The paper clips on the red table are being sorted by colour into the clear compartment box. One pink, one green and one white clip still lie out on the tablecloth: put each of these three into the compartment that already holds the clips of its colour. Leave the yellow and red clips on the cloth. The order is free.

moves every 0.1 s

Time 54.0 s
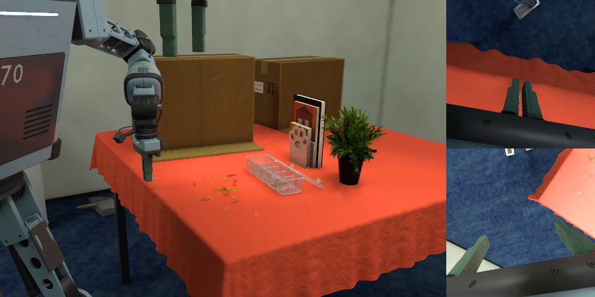C516 R488510424500600501530499595110e434482375 L450609548500600500455501589007e433519615

L535474504500501500500
L545483507500501500500
L549491508500502500500
L551495508500502500500
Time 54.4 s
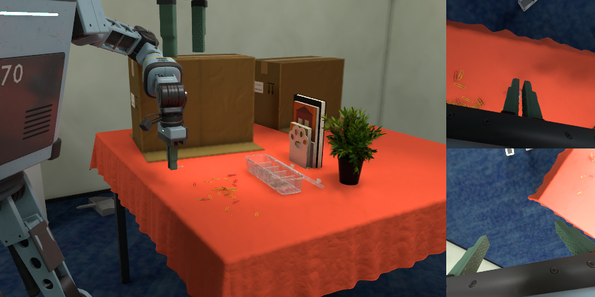C516 R489511424500600501530499595110e434482375 L468602551500600500457500590007e437516614

L551496508500502500500
L551496508
L552496508500501499500e515513488
L552496508500502499500
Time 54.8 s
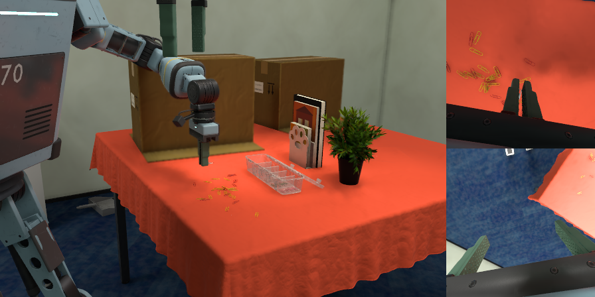C516 R489510424500600501530499595110e434481375 L490601554500600499458500591007e442522610

L551496508
L550498508501502499500
L552499508
L552501509500501499500
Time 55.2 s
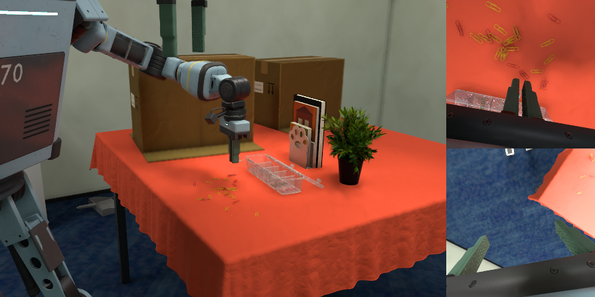C516 R489511424500600501530499595110e434481375 L513599557500600500461500592007e451529601

L551503509500502499500
L548504508
L544504507501501499500
L535504505501501499500
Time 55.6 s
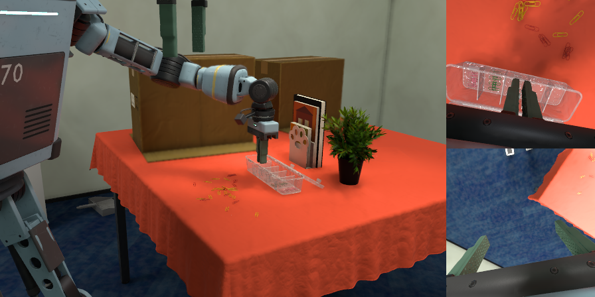C516 R489511424500600501530499595110e434481375 L536601560499600499463501593007e462534586

L527504504
L515502503
hold
hold
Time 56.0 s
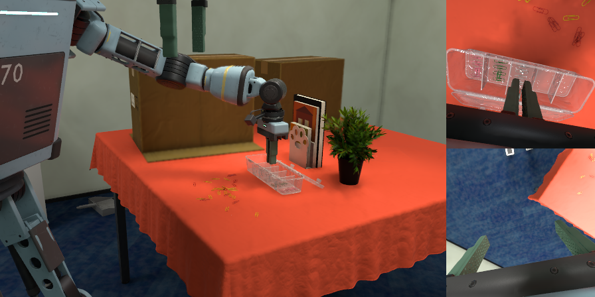C516 R489511424500600501530499595110e434481375 L541602561500600500464500593007e467533579

hold
L498514500
L497526500
L498528499
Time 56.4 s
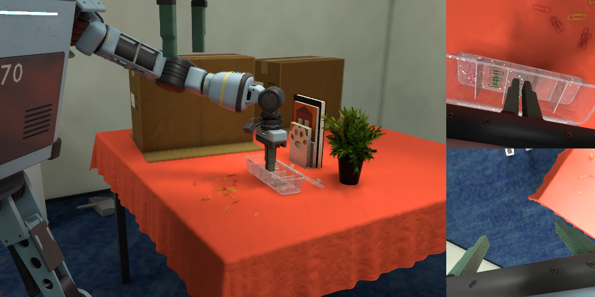C516 R489511424500600501530499595110e434481375 L540607561500600500464500593007e467536578

L500522500
L500514500
L500507500500500500505
hold
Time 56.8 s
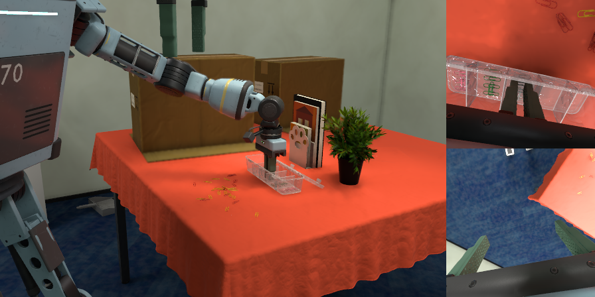C516 R489510424500600501530499595110e434481375 L540614560500600500464500593011e467538575

hold
hold
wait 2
L500483500e499491511
L499464500500500500507
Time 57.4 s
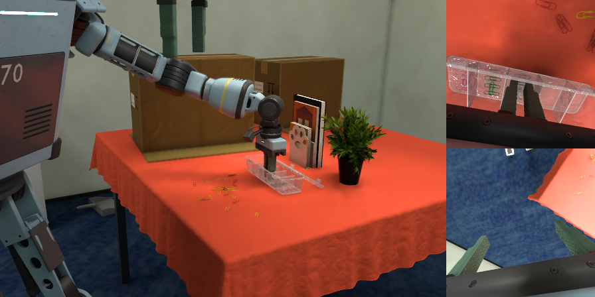C516 R489511424500600501530499595110e434482375 L540612560500600500464500593012e467537577

L497453499
L491450496500500500516
L479457489
L466467482500500501507
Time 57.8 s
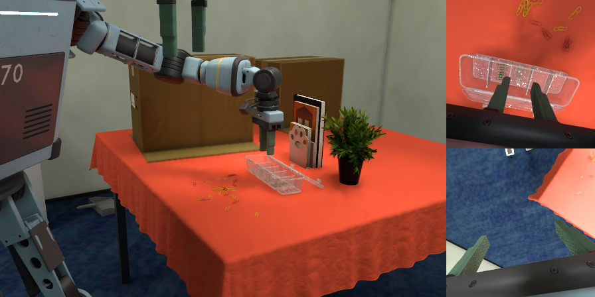C516 R489510424500600501530499595110e434481375 L536591558501600500463500593035e464530587

L460477479
L460484479
L466489482
L474492486
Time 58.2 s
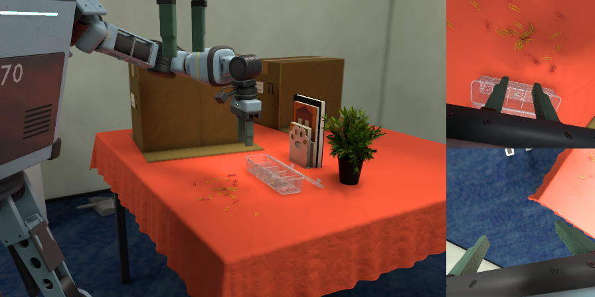C516 R488511424500600501530499595110e434481375 L519583550501600501464500593040e457527596

L486496492
hold
hold
hold
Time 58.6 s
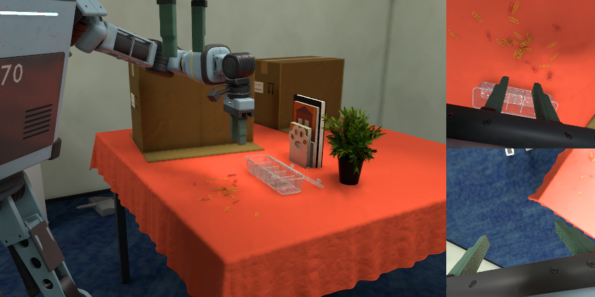C516 R489511424500600501530499595110e434481375 L516582548500600500463500593040e456527597

L500500500
hold
hold
hold
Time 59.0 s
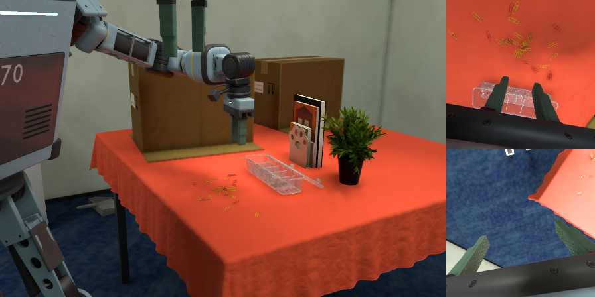C516 R489510424500600501530499595110e434481375 L516582548500600500463500593040e456527597

hold
hold
hold
